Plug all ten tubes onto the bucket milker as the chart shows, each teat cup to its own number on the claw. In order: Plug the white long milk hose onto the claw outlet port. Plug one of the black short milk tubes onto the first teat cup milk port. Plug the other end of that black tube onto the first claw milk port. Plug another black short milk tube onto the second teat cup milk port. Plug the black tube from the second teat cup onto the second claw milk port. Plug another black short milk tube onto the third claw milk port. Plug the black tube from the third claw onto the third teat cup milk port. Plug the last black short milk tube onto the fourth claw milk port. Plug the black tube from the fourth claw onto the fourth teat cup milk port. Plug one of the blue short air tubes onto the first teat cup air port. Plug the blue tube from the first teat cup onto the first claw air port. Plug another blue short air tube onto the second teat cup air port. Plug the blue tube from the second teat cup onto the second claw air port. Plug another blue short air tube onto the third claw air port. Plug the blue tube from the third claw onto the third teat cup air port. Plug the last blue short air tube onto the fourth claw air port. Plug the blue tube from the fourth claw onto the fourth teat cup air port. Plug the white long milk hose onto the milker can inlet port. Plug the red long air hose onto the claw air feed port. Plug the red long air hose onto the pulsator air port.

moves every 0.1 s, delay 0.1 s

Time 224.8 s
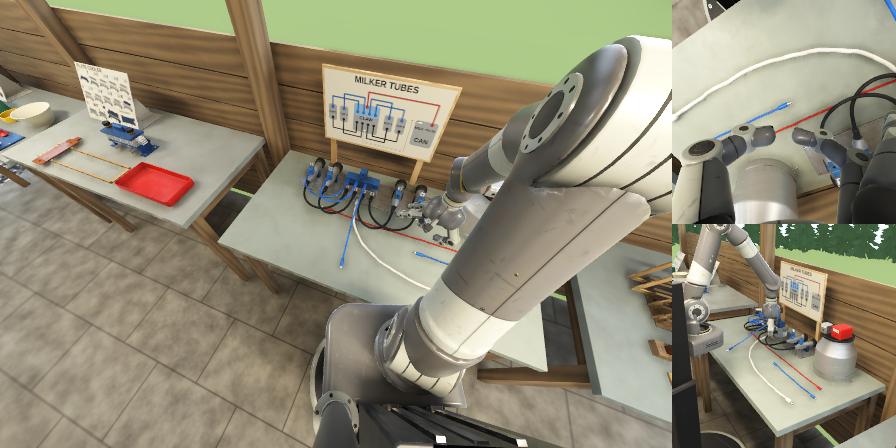C556 R579667348500600500438500579019t500477658i530625657m500520660r470625657e551527285 E502556

hold
hold
hold
hold
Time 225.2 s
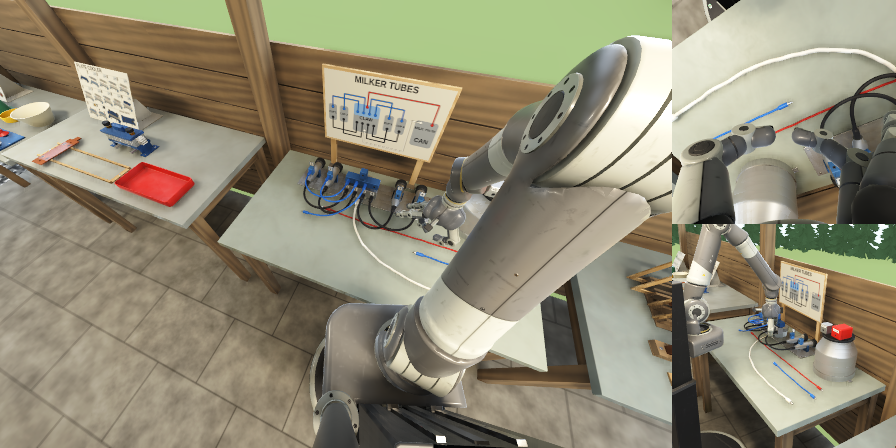C556 R579667348500600500438500579019t500477658i530625657m500520660r470625657e551527285 E502556

hold
hold
hold
hold
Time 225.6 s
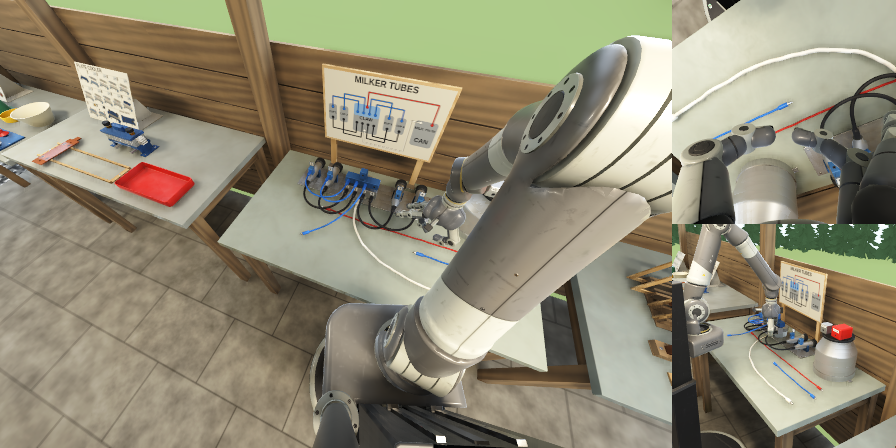C556 R579667348500600500438500579019t500477658i530625657m500520660r470625657e551527285 E502556

hold
hold
hold
hold
